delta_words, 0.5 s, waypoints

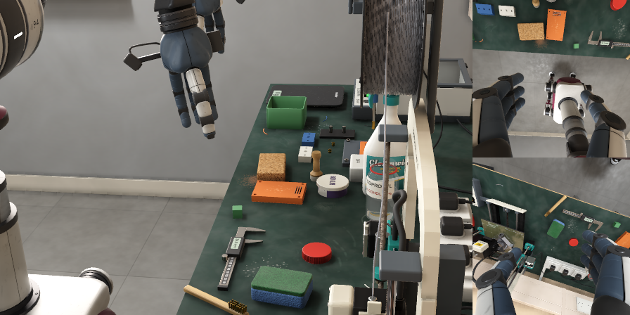R -70 415 1077, 19 97 -15, -18 19 97, 99, tips 0 -59 145, 23 58 147, 0 58 147, -23 58 147. L -83 418 1472, 0 100 0, -19 0 -98, 94, tips 0 59 146, 23 -52 147, 0 -52 147, -23 -52 147. Camera 1496, -2 41 91, 100 4 0

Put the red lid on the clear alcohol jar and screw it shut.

R right 50 down 23 near 6 tipnear 23 ccw 45 tipright 18 close 10t500503500i500498500m500498500r500498500 L right 36 down 11 near 69 cw 2 close 20t500487501i500512500m500512500r500512500
